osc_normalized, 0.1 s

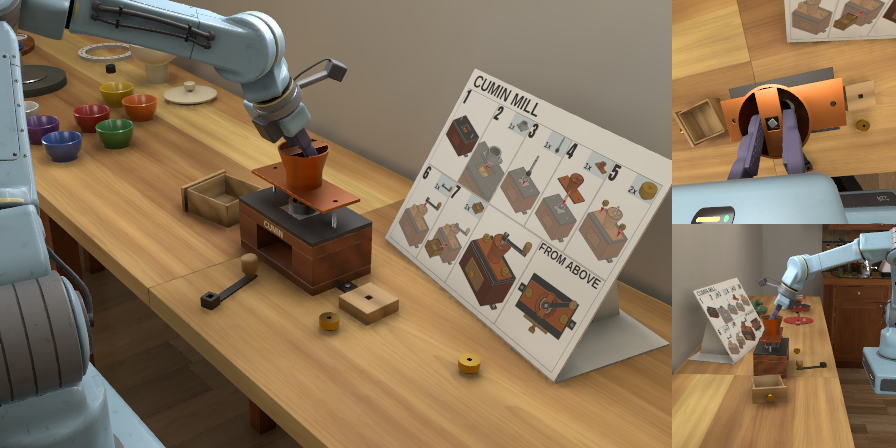R 548 188 186, 49 0 -87, 0 -100 0, 21. Base. Camera -148 -772 672, 55 70 -45, 79 -61 1

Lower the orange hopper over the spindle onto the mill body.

[0.001, -0.001, -0.029, 0.000, 0.000, 0.000, 1.00, 0.000, 0.000, 0.000]
